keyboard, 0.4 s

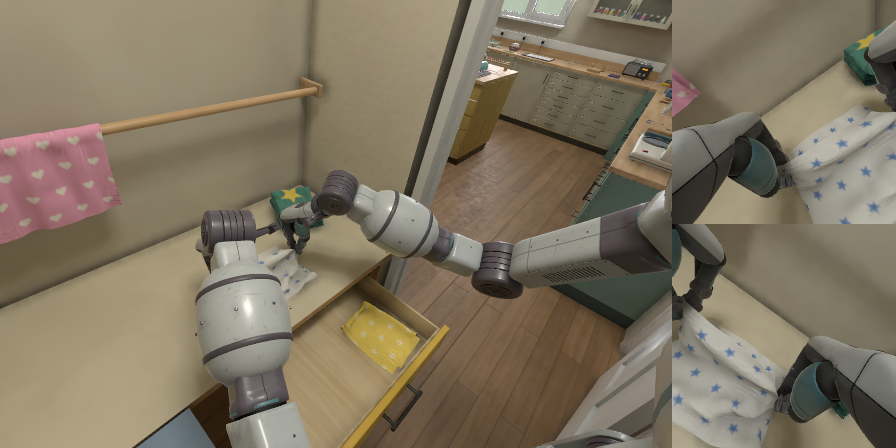R -40 647 712, 3 100 -3, -77 4 64, 0, tips 21 45 154, 25 64 155, 9 56 78. L -206 634 561, 4 100 -3, 69 -5 -72, 0, tips 21 -47 154, 29 -61 154, 10 -59 153. Base. Camera 1526, 7 61 79, 99 -12 0

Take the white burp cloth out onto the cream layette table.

R> a16 f20 w13 k1 l2 L> a19 f25 w17 k2 l1
